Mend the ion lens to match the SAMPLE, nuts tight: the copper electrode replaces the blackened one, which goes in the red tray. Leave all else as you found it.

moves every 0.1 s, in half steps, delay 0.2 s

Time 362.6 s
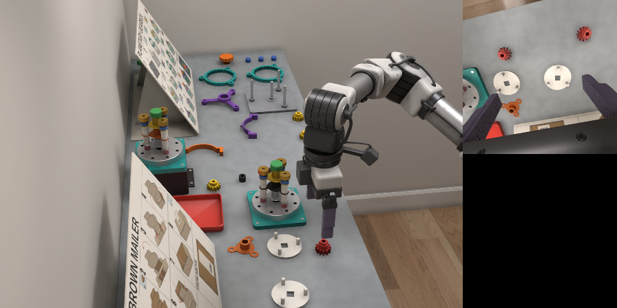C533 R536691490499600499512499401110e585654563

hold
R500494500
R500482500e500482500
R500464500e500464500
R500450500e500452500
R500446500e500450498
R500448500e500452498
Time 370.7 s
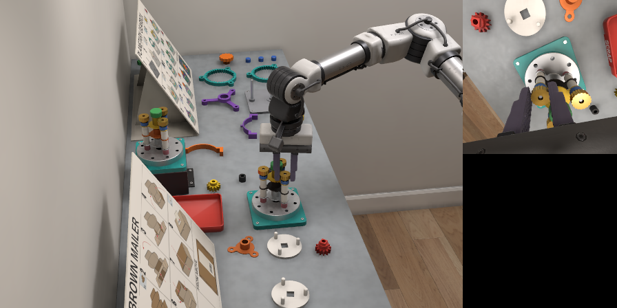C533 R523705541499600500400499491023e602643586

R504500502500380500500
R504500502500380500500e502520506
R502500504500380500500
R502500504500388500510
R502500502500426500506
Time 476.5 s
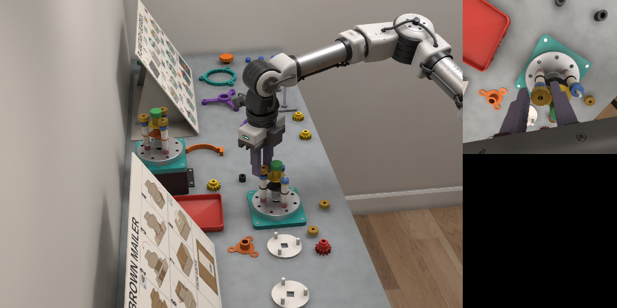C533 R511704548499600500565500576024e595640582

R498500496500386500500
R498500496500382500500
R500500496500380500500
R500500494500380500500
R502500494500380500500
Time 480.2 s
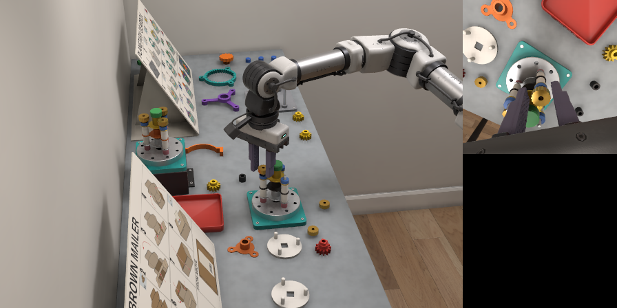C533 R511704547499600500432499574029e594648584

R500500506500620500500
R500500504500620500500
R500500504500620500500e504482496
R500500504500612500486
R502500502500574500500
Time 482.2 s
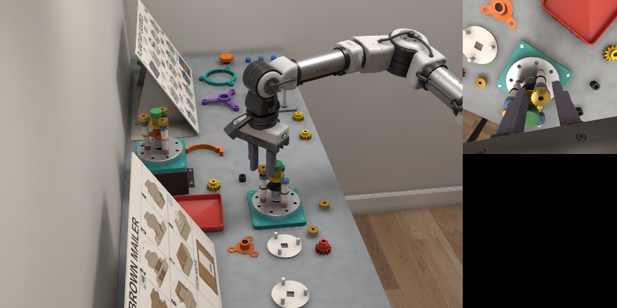C533 R511704547499600500432499574029e594648584

R500500504500620500500
R500500506500620500500
R502500506500620500500e506482498
R502500504500612500486
R502500502500574500500
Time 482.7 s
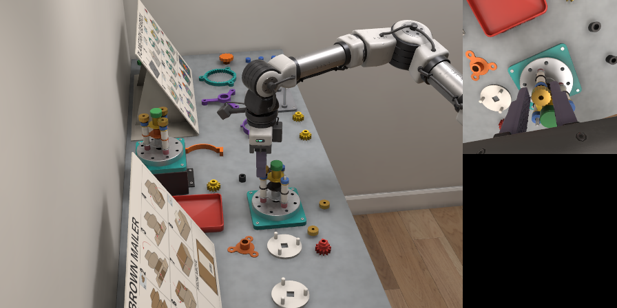C533 R510704548499600500529500596029e595643583

R500500500500522500500
R498500500502458500500
R498500498500410500500
R498500496500386500500
R498500496500380500500
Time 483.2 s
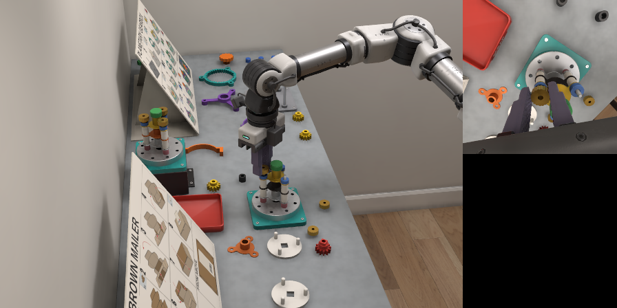C533 R511704548499600500550500587024e595643583

R500500496500380500500
R500500496500380500500
R502500496500382500500
R502500496500388500510
R502500496500426500505
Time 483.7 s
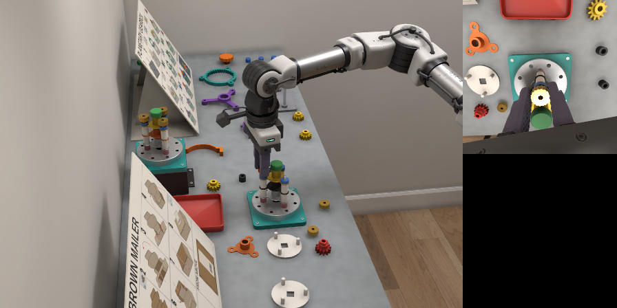C533 R511704547499600500451499587024e594648584

R500500498500476500500
R498500500500540500500
R498500502500590500500
R498500504500616500500
R498500504500620500500
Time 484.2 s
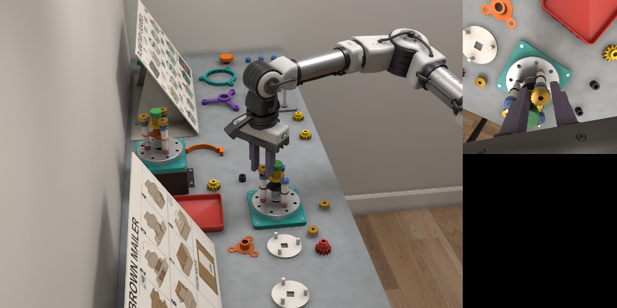C533 R511704547499600500432499573029e594648584

R500500506500620500500
R500500506500620502500e504484498
R502500504500620502500
R502500504500612500486
R500498502500572500500
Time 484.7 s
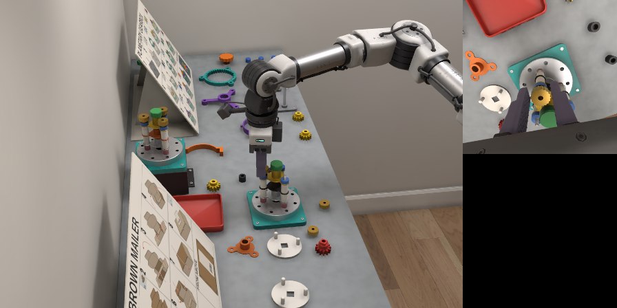C533 R510704548499600500529500596029e595643583

R500500500500522500500
R500500498500458500500
R500500498500410500500
R498500496500386498500
R500500496500382498500
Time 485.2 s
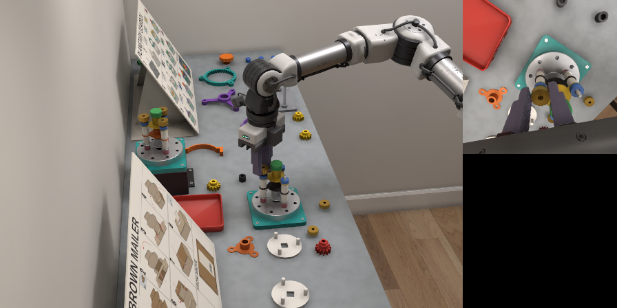C533 R510704548499600500550500587024e595643583

R500500496500382500500
R502500496500380500500
R502500496500380500500
R502500496500388500500
R502498496500426500500
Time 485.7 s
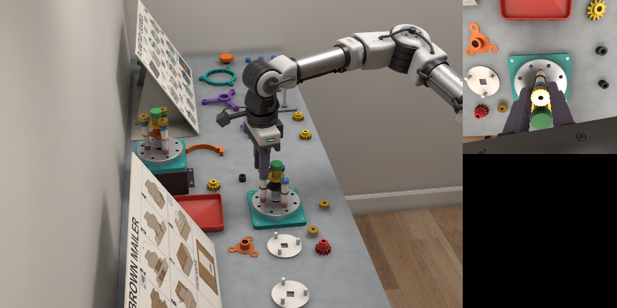C533 R511704547499600500451499587024e594648584

R502496498
R500496500500494500500
hold
hold
hold
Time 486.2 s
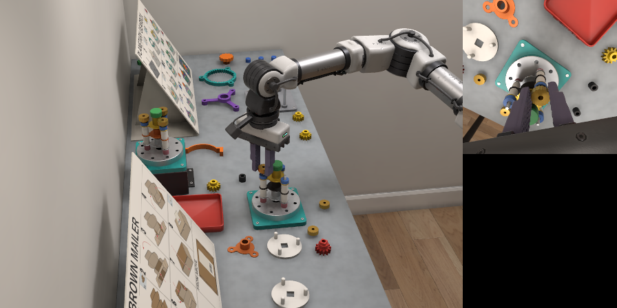C533 R511703547499600500419499558024e594650584

R500486500
R500472500
R500458500
R500454504
R501460518500496498500
R501472538500492500500
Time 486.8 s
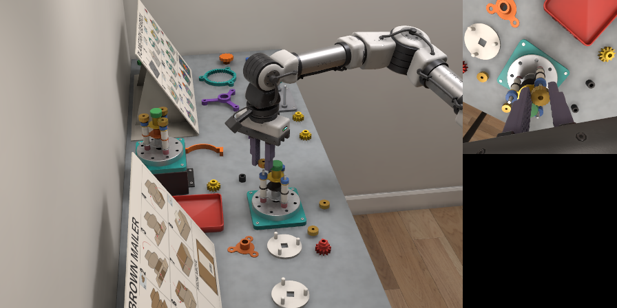C533 R511697547499600500419499559024e594646584

R504486562500488500500
R507496580500486500500
R505506590500482500500
R503516590500482500500
R505538576500486500500
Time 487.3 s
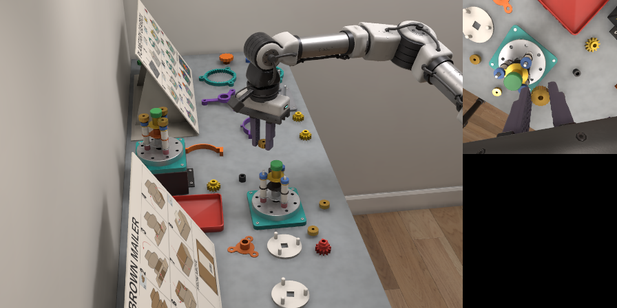C533 R512693560499600500414499551024e599646586

R504562554500490500500
R501586530502494500500
R500602512
R500606502
R500602500
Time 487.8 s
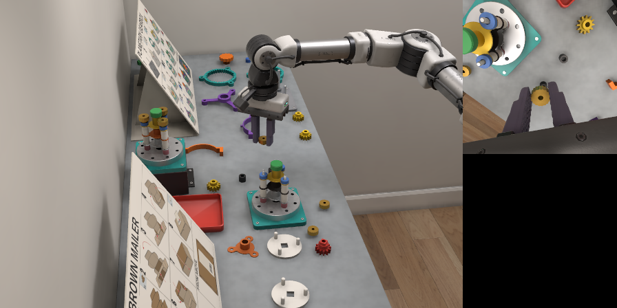C533 R512707575499600500409499542024e602655589

R500584500
R500566500
R500542500
R500526500
R500516500
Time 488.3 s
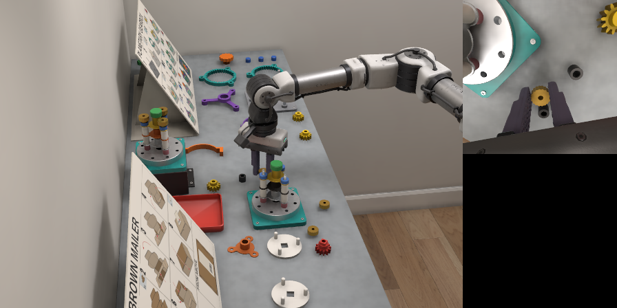C533 R512729575499600500409499542024e602665590

R500512500
R500508500
hold
hold
R500504500500500500510
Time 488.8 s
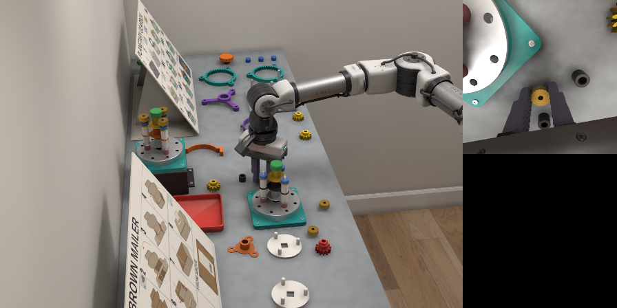C533 R512732575499600501409499542024e602666590

hold
hold
hold
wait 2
R500492500
R500478500
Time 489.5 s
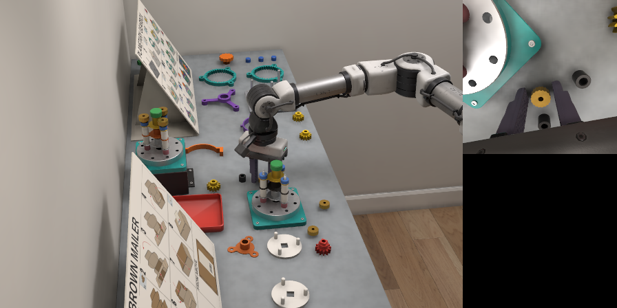C533 R512732575499600501409499542034e602666590

R500460500
R500442498
R500422500
R500402500e500458496
R502392498500502500500
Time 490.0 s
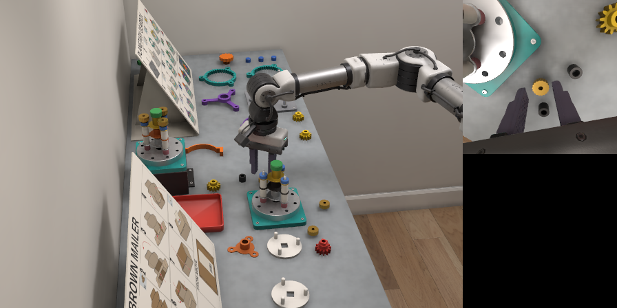C533 R512721575499600501409499542034e602661590

R502394494498504500500
R502408490500512500504
R503432482500520498500
R507458474500530498500
R509480468500536500500
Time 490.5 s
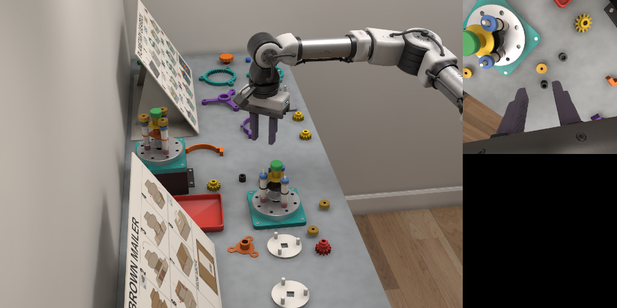C533 R513697573499600501413499549034e602649588

R509494466500540500500
R509500464500540500500
R509502464500540500500
R509500464500540500500
R509500466498540500500
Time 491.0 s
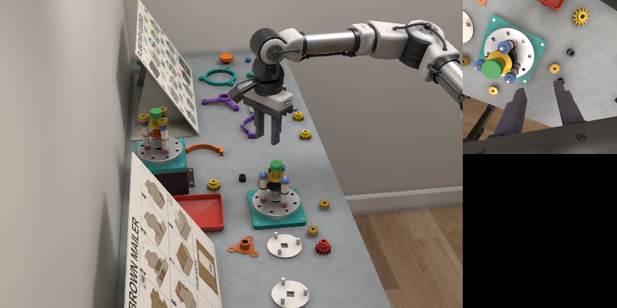C533 R515694564499600501434499575038e603646587

R509500464498540500500
R509500464500540500500
R509500464500540500500
R509500466500538500500
R509500468500536500500
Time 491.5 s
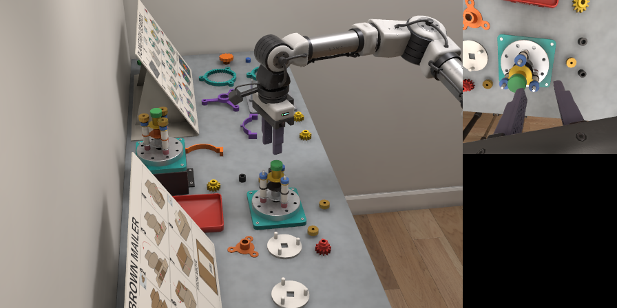C533 R517694555499600500464499593038e603642586

R507504472500532500500
R505512478500524500500
R504522486500516500500
R502530494
R500532498
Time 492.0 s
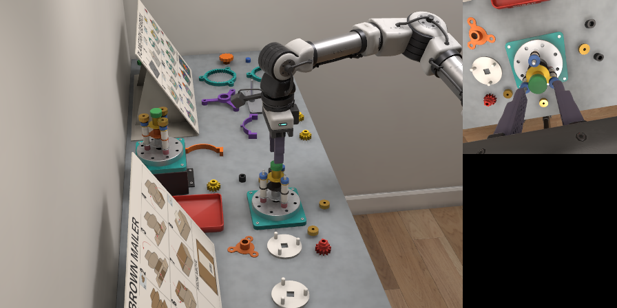C533 R519697549499600501488499599038e602641585

R500528500500500500500
R500518500
R500508500
hold
hold
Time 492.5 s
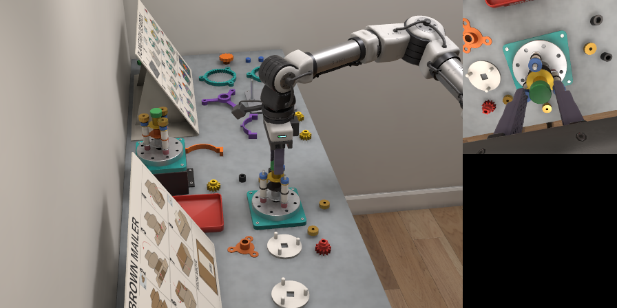C533 R519702548499600501489499599038e602643586

R500500500500500500462
hold
hold
hold
hold
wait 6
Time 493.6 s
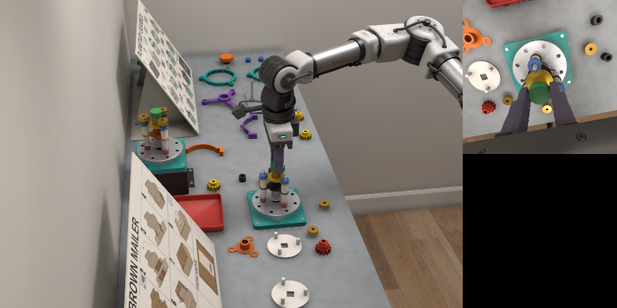C533 R519702548499600500489499599027e602643586

hold
R500488500
R500474500
R500458500
R500452502
R504456510
R513464522
R526480545
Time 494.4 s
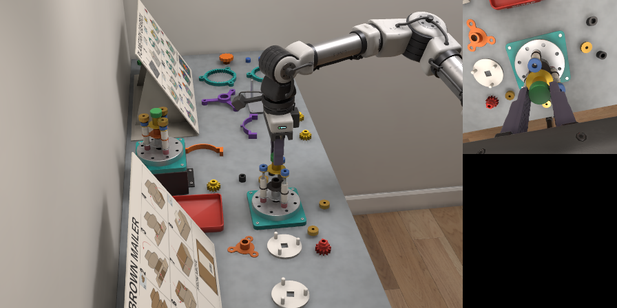C533 R519694549499600501489499599027e603639585

R536492565
R545500581
R549500588
R551502594
R549510590
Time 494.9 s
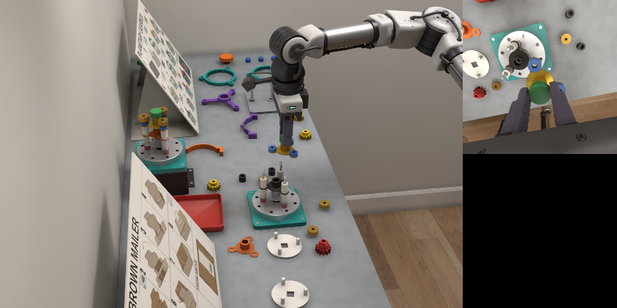C533 R527691563499600501489499599027e616640589

R543528577
R532550557
R519576535e523550515
R509594516e510554514
R504602504
